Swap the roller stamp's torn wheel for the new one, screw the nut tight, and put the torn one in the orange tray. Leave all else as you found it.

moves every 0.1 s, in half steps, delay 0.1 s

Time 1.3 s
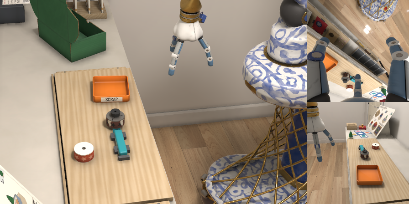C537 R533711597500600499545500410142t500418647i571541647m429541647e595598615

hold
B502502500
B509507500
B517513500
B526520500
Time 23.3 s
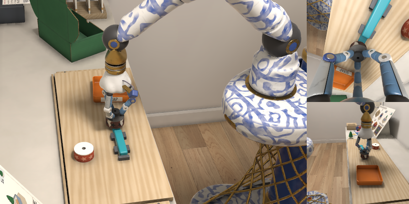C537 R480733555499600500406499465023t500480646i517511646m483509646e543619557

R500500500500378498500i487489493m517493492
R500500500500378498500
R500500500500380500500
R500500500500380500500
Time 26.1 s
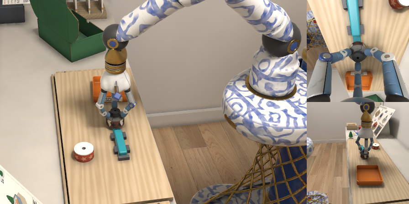C537 R480732555500600499419500559038t500472646i523514647m477514647e545622547

R500500500500624500500e508522457
R500500500502624500500
R502500498502624500500
R500500500500624500500
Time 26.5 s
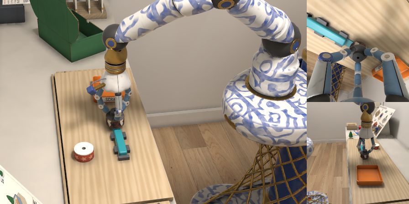C537 R480732555500600500507500600038t500472646i523514647m477514647e546626538

R500500500500624500500t500502500i498498500m502499500
R500500500500624500500t500504500i496497500m504497500
R500500500500618500500i496497500
R500500500502576500500t500504500i495498500m504497500
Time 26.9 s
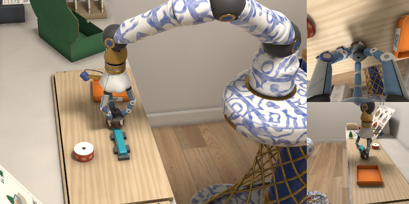C537 R480732555500600499575501566033t500475646i521512647m479512647e547631532

R500500500502530500500t500504500i495498500m504498500
R502500500500506500500t500504501i499500500m504498500
Rt500504501m500500499
Rt500502499i495498498m504498498
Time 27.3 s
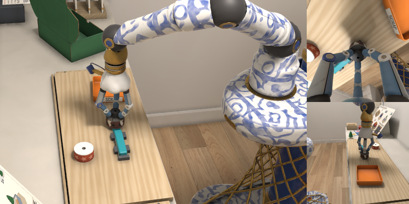C537 R480732555500600499589500546027t500479647i519510647m482510647e547632531

Rt500506497i488494495m510494496
Rt500508496i485492493m514492494
Rt500508496m513493494
R500500500500496500500
R498500500500478500500i487494494
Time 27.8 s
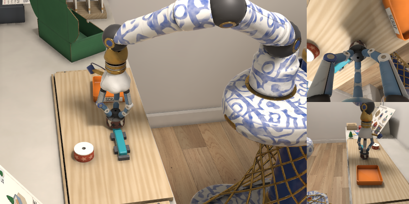C537 R480732555500600499589500546024t500480646i518509647m483510647e547632531

R498500500500454500500e499494506
R500500500500420500500
R500500500500394500500
R500500500500382500500t500509496i486492493m514494493
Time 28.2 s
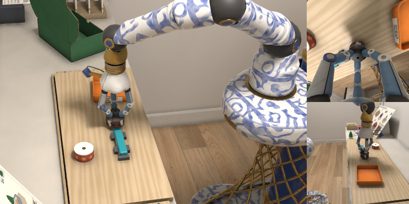C537 R480732555500600500553500585024t500480646i517510647m482509646e547629535

R500500500500380500500t500510495i485491492m516493492
R500498500498380500500t500512495i483490491m518492491
R500498500498380500500
R500500500500380500500m518493491e495484531
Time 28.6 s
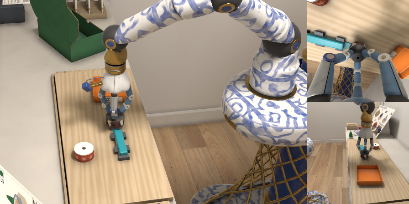C537 R480732555500600500481500598023t500480646i517510646m482509646e546624542

R500500500500378500500
R500500502500378500500
R500500502498380500500
R502500500500380498500
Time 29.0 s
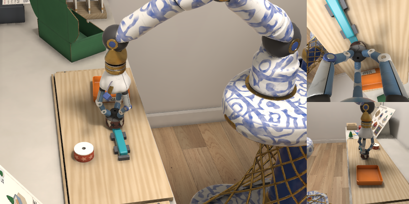C537 R480732555499600500413500549023t500481646i517510646m483510646e545620550

R500500500500380498500
R500500500500380500500
R500500500500380500500
R500500500500380500500e493494531
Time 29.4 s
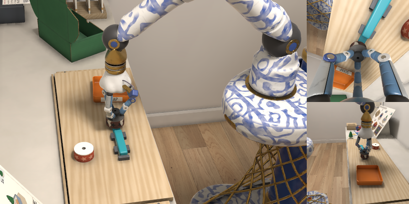C537 R480732555499600500406499465023t500481646i517510646m483510646e543618557

R500500500500380498500
R500500500500380498500
R500500500500380500500i484489491
R500500500498380500500
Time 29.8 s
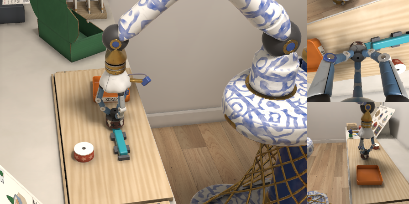C537 R480732555500600500466500406023t500480646i517510646m483509646e542617564

R500500500500380500500
R500500500500380500500
R500500500500380500500
R500500500500380500500e495504531
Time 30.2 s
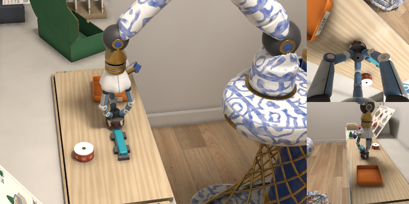C537 R480732555500600500550500413023t500480646i518509646m483510646e540618572

R500500502500388500500t500509496i487493494m513495494
R500500500500428500500t500503498i496497498m505498498
R500500500500482500500t500499500i501500500m499500500
R502500500500546500500t500499500i501500500m499501500
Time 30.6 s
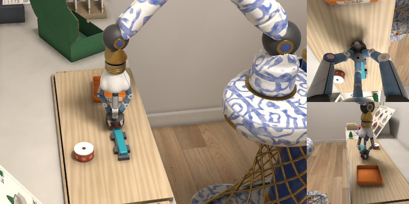C537 R480732555500600500592500460025t500480646i518510647m482510646e540618576

R502500500500596500500t500498500i501501500m499501500
R500500500500620500500t500498500i501502500m498501500
R500498500500626500500t500495500i504503500m496502500
R500498500500626500500t500496500i504503499
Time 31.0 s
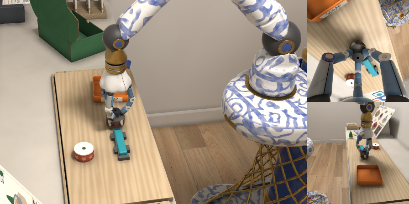C537 R480732555500600500536500407031t500476646i521511647m480512647e541617570

R500500500500624500500i503502500e508500457
R500500500500624500500
R500500500500624500500i500501500
R500500500500624500500
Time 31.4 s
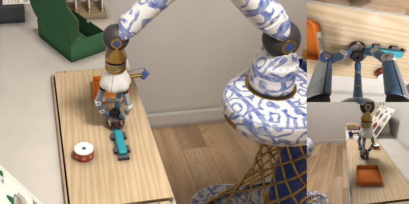C537 R480732555500600499460499408037t500473646i524513647m477513647e543618562

R500500500500624500500
R500500500500624500500
R500500500500626500500
R500500500500626500500
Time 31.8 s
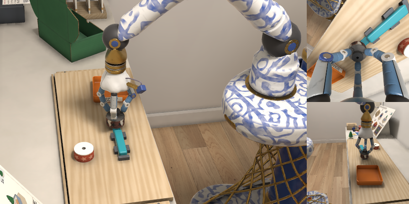C537 R480732555500600499403500474037t500473646i523514646m477513647e544619554

R500500500500624500500
R500498500500624500500
R500498500500624500500e507516455
R500500500500624500500
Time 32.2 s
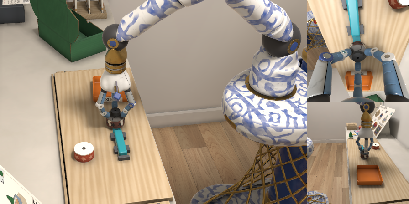C537 R480732555500600499420500559037t500473646i523514646m477513647e545622547

R502500500500624500500
R500500500502624500500
R500500500502624500500
R500500500500624500500
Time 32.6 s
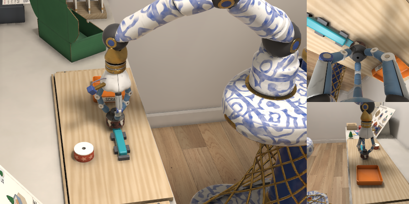C537 R480732555500600500496500600037t500473646i523514646m477513647e546626538

R500500500500624500500t500502500i498499500m502499500
R500500500500626500500t500504500i496498500m504497500
R500500498502618500500m504497500e506528463
R502500500500576500500t500504500i496497500m504497500
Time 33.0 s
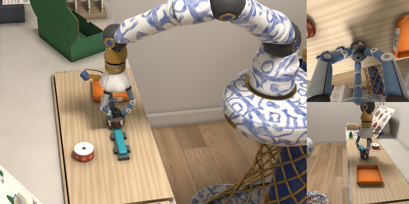C537 R480732555500600499576501565032t500476646i521513646m479512647e547631532

R500500500500530500500t500504500i496497500m505498500
R500500502t500504500i501500500m505498500
Rt500502501i501501500m501500500
Rt500504498i493496497m507496496
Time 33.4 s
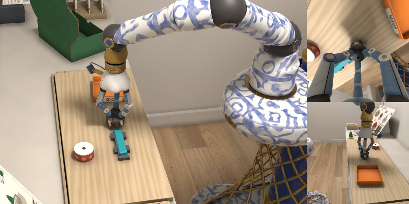C537 R480732555500600499589500546026t500480647i520511647m482510647e547632531

Rt500507496i487493494m512493493
Ri488494495m511493494
Rt500508496i488494495m512493494
R500500500500496500500
R500500500500478500500i488494495
R500498500500454500500t500509497m512493494
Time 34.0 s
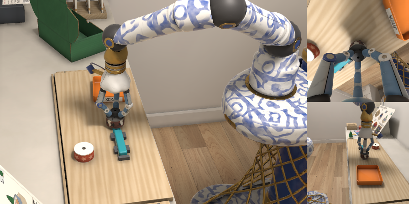C537 R480732555500600499586500552024t500480646i518510646m483509646e547631531

R500498500500420500500m513493494
R500500500500392500500t500509496i488493494
R500500502500378500500t500511495i486491493m515493492e497476530
R502500502498374500500t500512494i485490492m517492491
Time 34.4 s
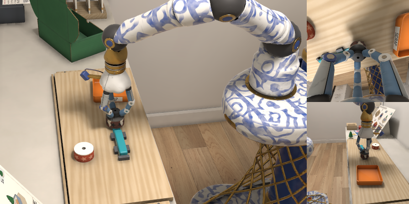C537 R480732555500600500543500590024t500480646i518511646m482509646e547627536

R502500502498374500500
R500498502500376500500t500511495
R500500502500376500500
R498500502500376500500
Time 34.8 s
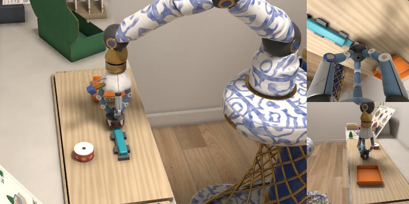C537 R480732555500600500456500590023t500481646i518510646m483509646e545622544

R498498502500374500500e493488535
R498500502500374500500
R498500500500376498500
R500500500500376498500
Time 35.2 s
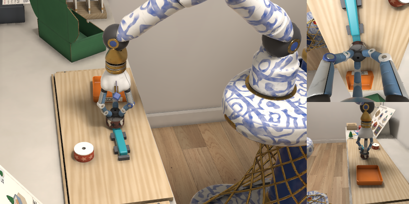C537 R480732555500600500401500510023t500480646i518510646m483509646e544620552

R500500500500376500500
R498500500498374500500
R498500500500374500500
R498500500500376500500
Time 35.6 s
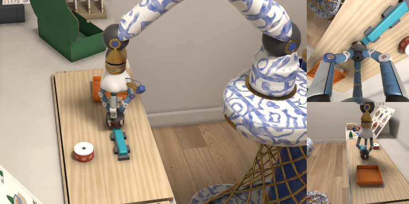C537 R480732555500600499423499437023t500480646i518510646m483509646e543618560

R500500500500376500500e493498531
R500500500500376500500
R500500500500374500500t500512495i486490493m516492492
R500500500500374500500
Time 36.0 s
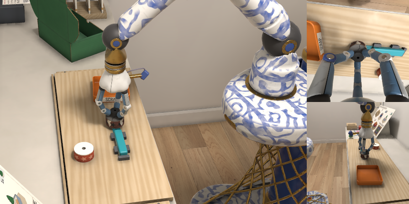C537 R480732555500600500501500400023t500480646i518510646m483509646e541617567

R500500500500374500500
R500500498500376500500
R500500500500376500500
R500500500500384500500
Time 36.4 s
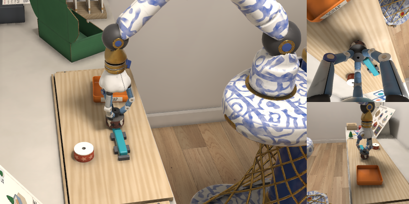C537 R480732555500600500579500439023t500481646i519509646m483509646e540618575

R502496500500426500500
R500492500500470500500
R500488500
R500488500
